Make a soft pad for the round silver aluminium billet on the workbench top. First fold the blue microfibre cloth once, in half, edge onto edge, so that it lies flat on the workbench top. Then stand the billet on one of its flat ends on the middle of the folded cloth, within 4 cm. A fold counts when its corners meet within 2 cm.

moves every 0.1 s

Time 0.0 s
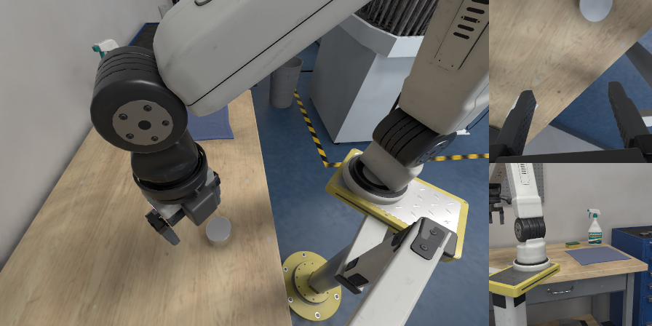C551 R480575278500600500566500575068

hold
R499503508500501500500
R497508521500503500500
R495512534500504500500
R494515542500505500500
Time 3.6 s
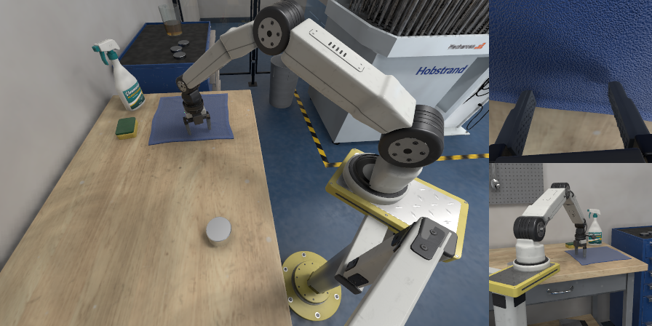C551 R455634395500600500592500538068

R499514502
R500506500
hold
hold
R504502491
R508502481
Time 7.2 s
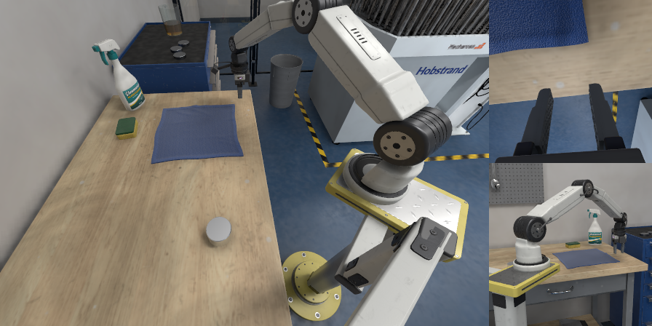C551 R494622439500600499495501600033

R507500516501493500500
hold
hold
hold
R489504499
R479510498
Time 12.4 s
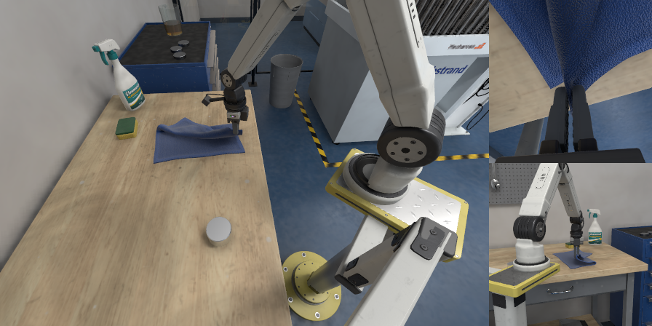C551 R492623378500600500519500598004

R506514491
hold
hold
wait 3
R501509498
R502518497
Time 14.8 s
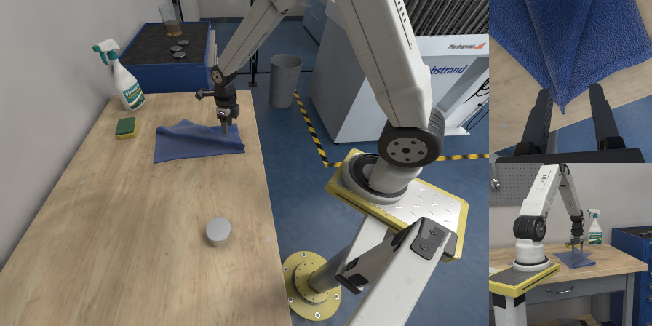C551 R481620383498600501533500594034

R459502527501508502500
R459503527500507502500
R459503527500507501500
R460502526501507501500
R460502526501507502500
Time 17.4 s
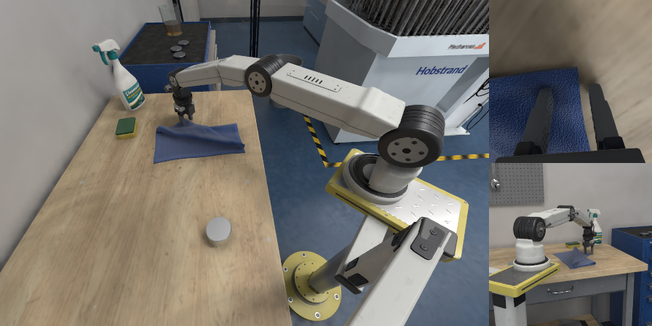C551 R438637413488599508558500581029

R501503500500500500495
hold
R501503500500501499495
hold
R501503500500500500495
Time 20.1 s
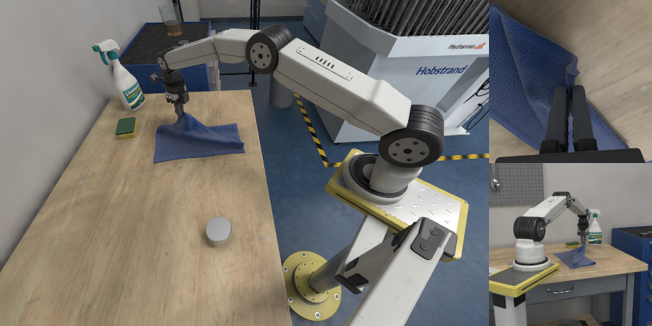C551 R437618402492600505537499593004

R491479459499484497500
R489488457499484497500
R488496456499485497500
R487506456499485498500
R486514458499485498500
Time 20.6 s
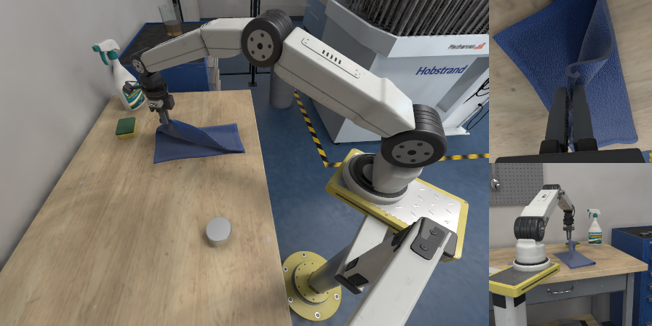C551 R432612382496600502512499599004

R487522463499485498500
R488527470499486498500
R491528478500488498500
R493523485500491498500
R496513492500495499500
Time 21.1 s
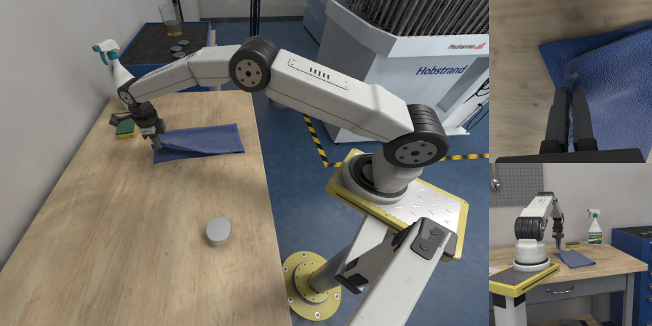C551 R425625365500600500486500599004

R499505498
hold
hold
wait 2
R498507499
R496514499
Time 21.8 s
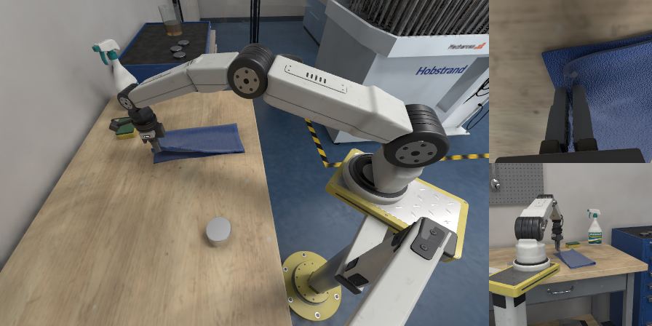C551 R425629364500600500485500599004

R496517499
R497513499
R499508499
hold
hold
hold
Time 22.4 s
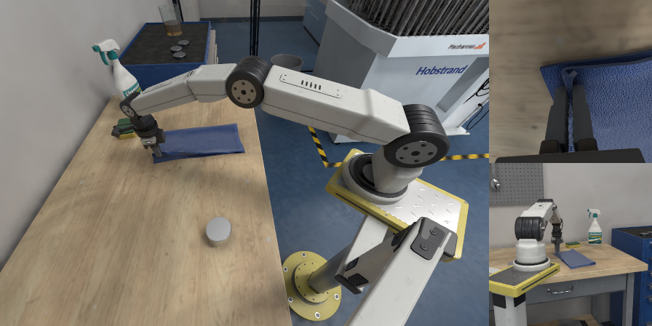C551 R424633364500600500485500599004

hold
R500499500500500500526
R499497500
R499486500
R500475500
R500469500
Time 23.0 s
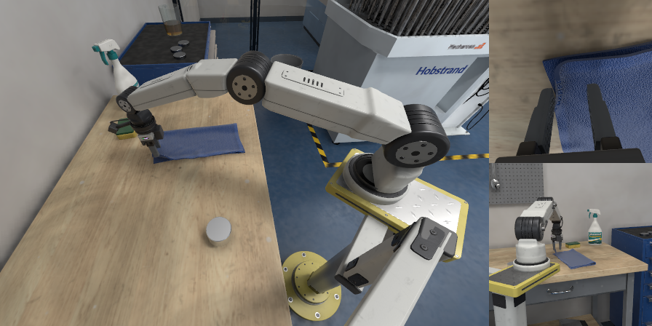C551 R423629364500600500485500599030

R500470500
R500480500
hold
hold
hold
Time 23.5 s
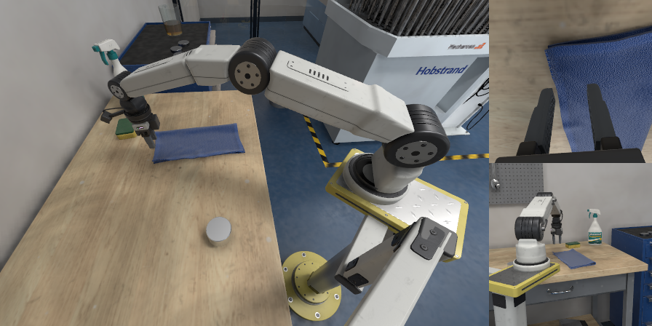C551 R423619364500600500485500599030

R509499491500500500538
R518498482
R525496476
R529497473
R532497469
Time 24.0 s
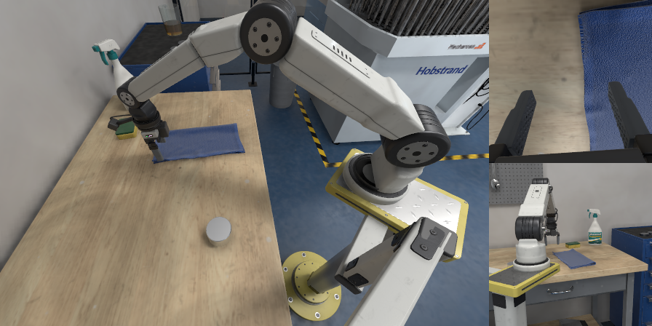C551 R435618353500600500485500599068

R535497465
R539498463
R541499462
R541500461
R540500461
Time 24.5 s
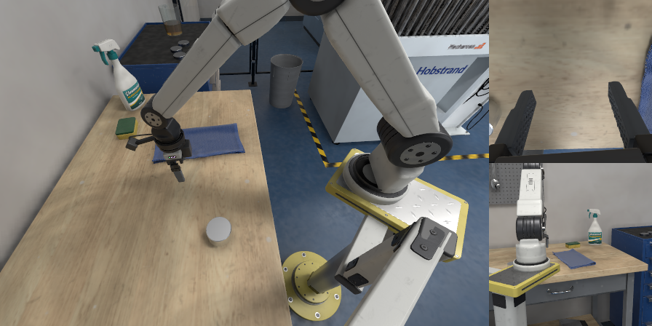C551 R453617334499600500485500599068

R540501461
R540502462
R540503462
R540503462
R540504462
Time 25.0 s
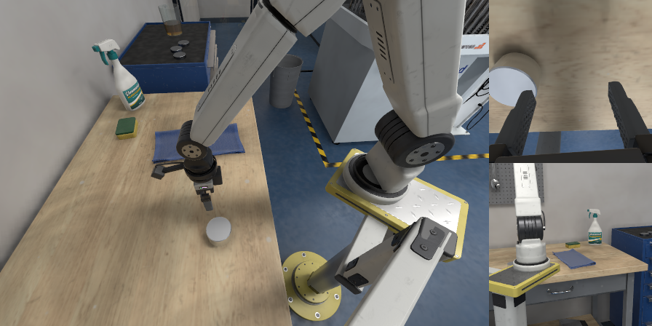C551 R477618311500600500485500599068

R538505464
R534505467
R528504472
R522504479
R512502489
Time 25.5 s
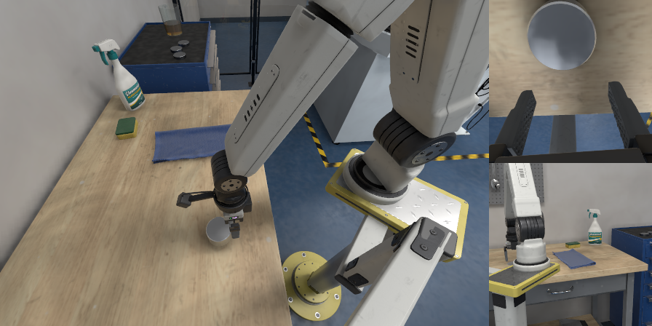C551 R491621297500600500485500599068

hold
hold
R498502500
R494510499
R489519499
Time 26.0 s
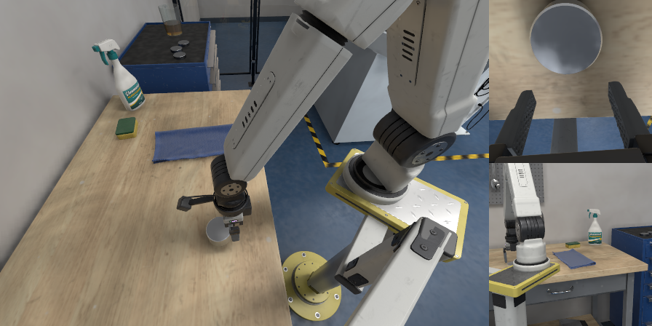C551 R490624296500600500485500599068

R484524499
R481524498
R483520497
R487515498
R492508499
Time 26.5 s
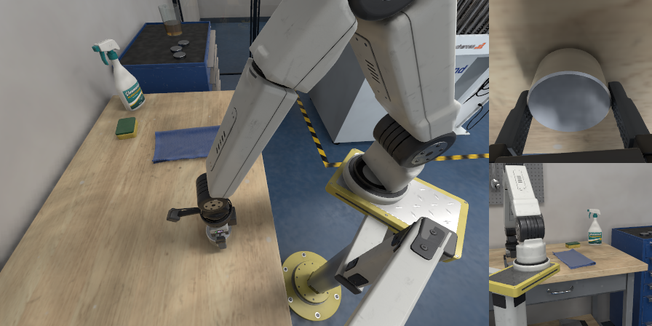C551 R482634295500600500485500599068

hold
hold
hold
R500500500500500500460
R500500500500500500460
R500500500500500500460
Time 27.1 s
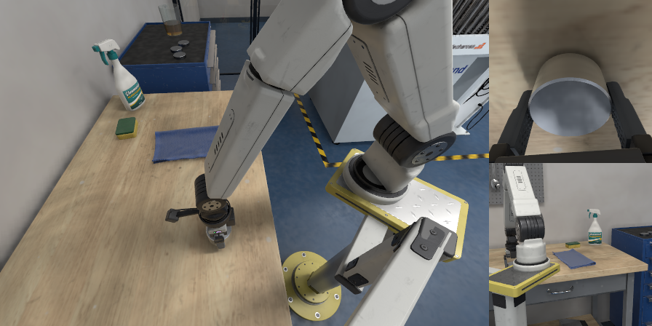C551 R482634295500600500485500599064

R500500500500500500490
R500500500500500500490
R500500500500500500490
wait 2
R500489500
R500477502
R497467508
R495462517
R491469530
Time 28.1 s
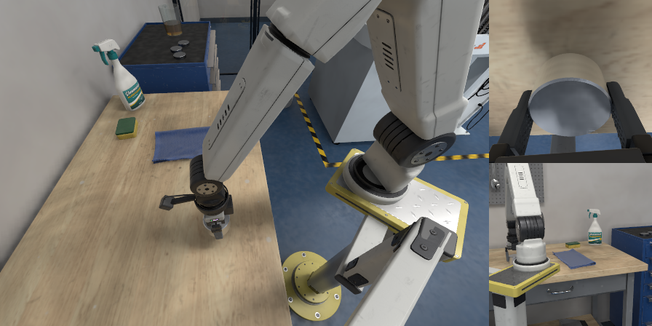C551 R481622299500600500485500599064

R487482541
R485492547
R485497549
R485499549
R485499549
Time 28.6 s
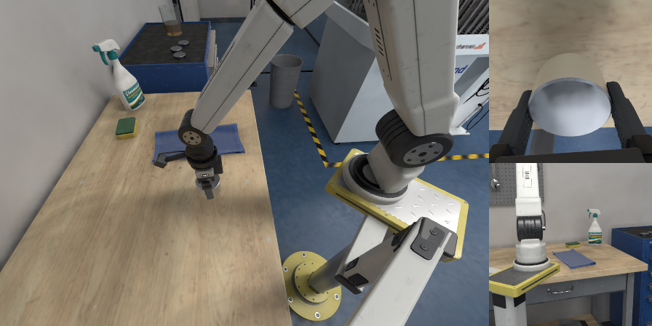C551 R474617323500600500485500599064

R485499549
R485499549
R484499549
R484499549
R485499549
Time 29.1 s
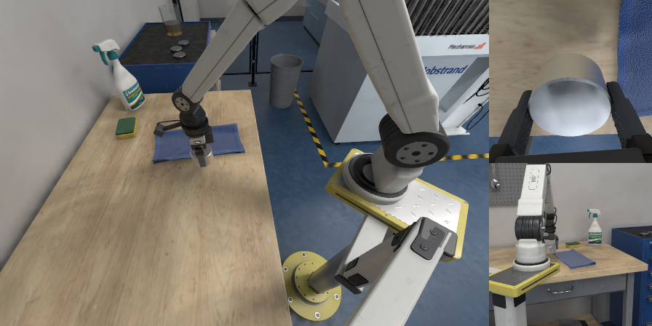C551 R466617350500600500485500599064

R486499548
R485500548
R485502547
R487510543
R489519535
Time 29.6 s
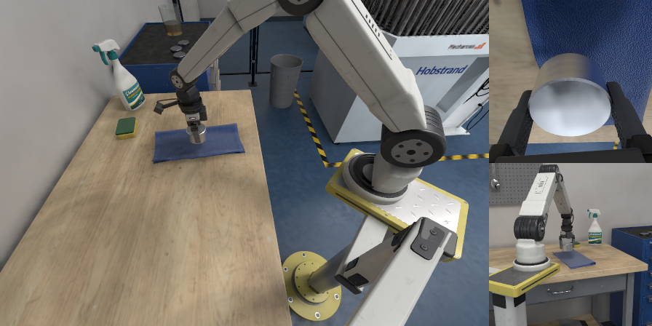C551 R458619375500600500485500599064

R493525523
R496526512
R498522505
R500516501
R500508500
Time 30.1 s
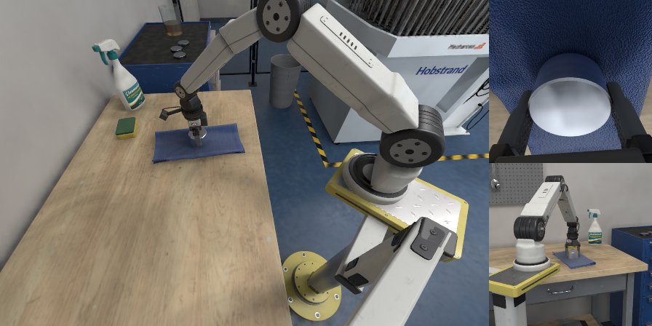C551 R456632382500600500485500599064

hold
hold
R500502500500500500510
hold
R502495500
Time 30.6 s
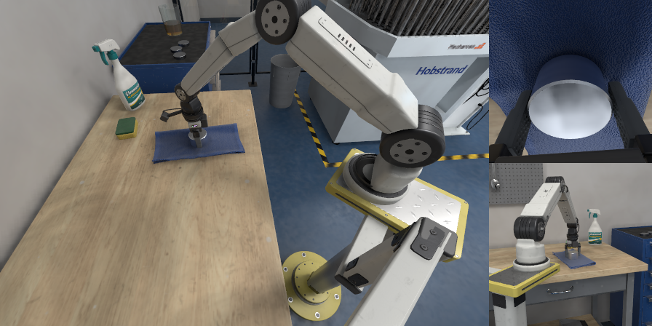C551 R456633382500600500485500599068

R505484500
R511473502
R517464503
R523460504
R527459504
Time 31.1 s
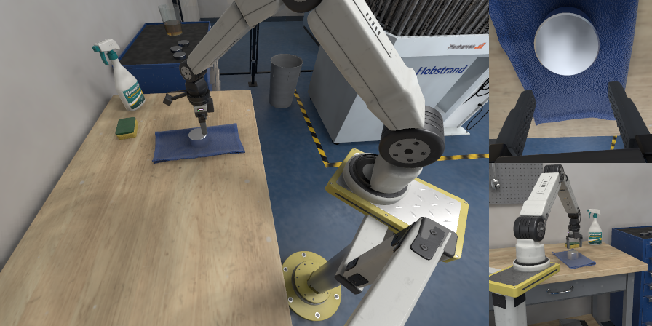C551 R465616383500600500485500599068

R527463504
R523469504
R517479503
R508490501
hold
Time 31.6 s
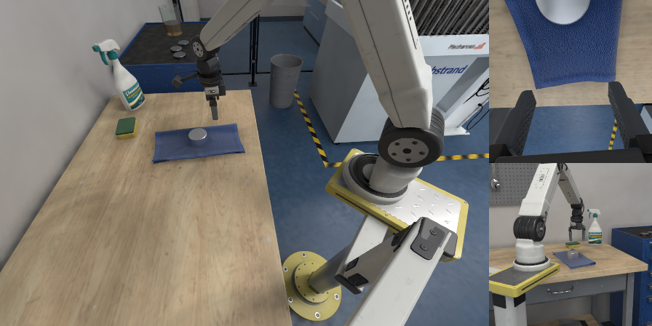C551 R474604384500600500485500599068

hold
hold
hold
hold
hold
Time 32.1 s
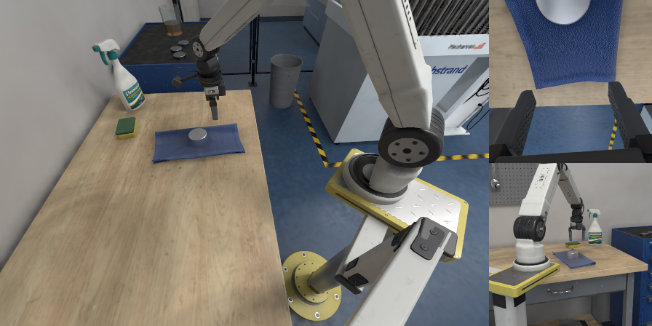C551 R474604384500600500485500599068

hold
hold
hold
hold
hold
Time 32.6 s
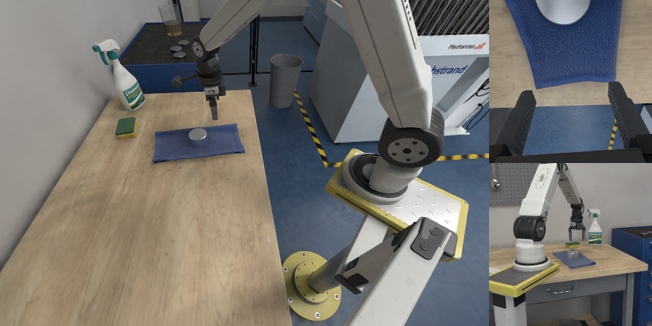C551 R474604384500600500485500599068

done
